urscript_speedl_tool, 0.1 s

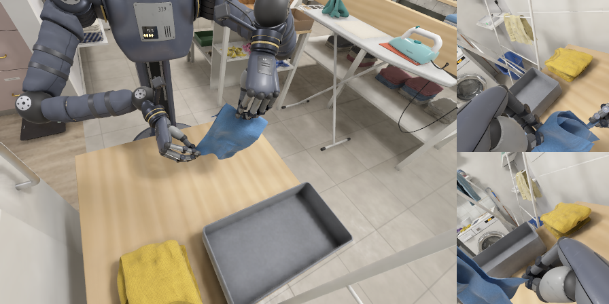R -38 469 369, 91 38 -18, -20 0 -98, 0, tips 14 47 123, 22 51 126, 4 47 125, -13 47 122, -28 49 110. L 70 327 390, -17 99 -2, -11 0 99, 0, tips 15 -36 124, 21 -50 126, 4 -49 126, -13 -47 121, -27 -49 109. Base. Camera 1389, 9 77 63, 99 -12 0

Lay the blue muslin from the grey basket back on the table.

speedl(in_tool([0.000, 0.005, -0.003, 0.00, 0.00, 0.00]), a=5) # right
rq_move(255) # right
set_thumb([0.000, 0.000, 0.000]) # right
set_index([0.000, 0.000, 0.000]) # right
set_middle([0.000, 0.000, 0.000]) # right
set_ring([0.000, 0.000, 0.000]) # right
set_little([0.000, 0.000, 0.000]) # right
speedl(in_tool([0.000, 0.000, 0.000, 0.00, 0.00, 0.00]), a=5) # left
rq_move(255) # left
set_thumb([0.000, 0.000, 0.000]) # left
set_index([0.000, 0.000, 0.000]) # left
set_middle([0.000, 0.000, 0.000]) # left
set_ring([0.000, 0.000, 0.000]) # left
set_little([0.000, 0.000, 0.000]) # left
set_base([0.000, 0.000, 0.00])
